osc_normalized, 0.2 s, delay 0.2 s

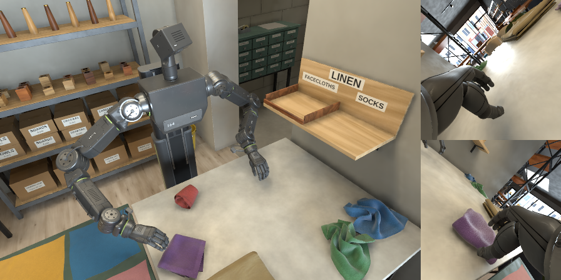R 493 -301 67, 28 32 -90, 60 68 43, 48, tips 13 9 105, 17 70 105, 3 70 105, -10 70 102, -23 72 92. L 406 221 57, 34 -4 -94, -93 11 -34, 44, tips 13 -11 104, 18 -67 105, 3 -67 105, -11 -68 102, -23 -70 91. Base. Camera 1081 -342 907, -73 36 -58, 49 87 -8

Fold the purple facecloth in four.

[0.000, -0.005, 0.007, -0.009, 0.016, 0.004, -0.23, 0.000, 0.000, 0.000, 0.000, 0.000, 0.000, 0.000, 0.000, 0.000, 0.000, 0.000, 0.000, 0.000, 0.000, 0.000, 0.000, 0.000, 0.000, 0.000, 0.000, 0.000, -0.09, 0.000, 0.000, 0.000, 0.000, 0.000, 0.000, 0.000, 0.000, 0.000, 0.000, 0.000, 0.000, 0.000, 0.000, 0.000, 0.000, 0.000, 0.000]
